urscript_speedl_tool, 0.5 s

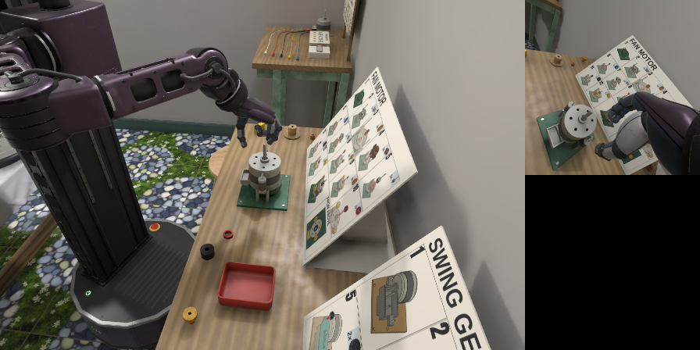R -9 394 603, 1 100 0, 95 0 32, 43, tips 13 11 105, 20 67 105, 5 65 106, -8 34 55, -18 32 50. Base. Camera 578, 0 63 78, 100 0 0

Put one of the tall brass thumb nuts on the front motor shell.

speedl(in_tool([-0.178, -0.142, 0.018, -0.01, 0.01, 0.29]), a=5)
rq_move(134)
set_thumb([0.000, 0.003, 0.000])
set_index([0.000, 0.000, 0.000])
set_middle([0.000, 0.000, 0.000])
set_ring([0.000, 0.000, 0.000])
set_little([0.000, 0.000, 0.000])
set_base([0.000, 0.000, 0.000])
